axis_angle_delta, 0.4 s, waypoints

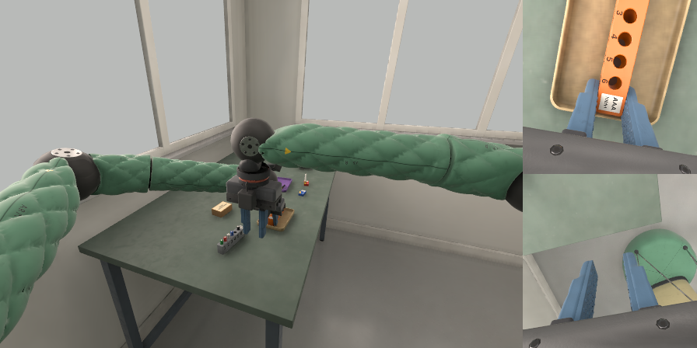R 609 117 211, 0 0 -100, -21 -98 0, 28. L 932 121 25, 33 -8 -94, -24 -97 0, 23. Camera 157 19 540, 91 17 -38, 18 -98 0

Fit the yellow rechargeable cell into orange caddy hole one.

right position: 0.0 0.0 0.0; rotation: 0.63 -0.73 -0.27 0.1
left position: 0.0 0.0 -0.3; rotation: -0.12 -0.74 0.66 0.1; gripper: 4.6
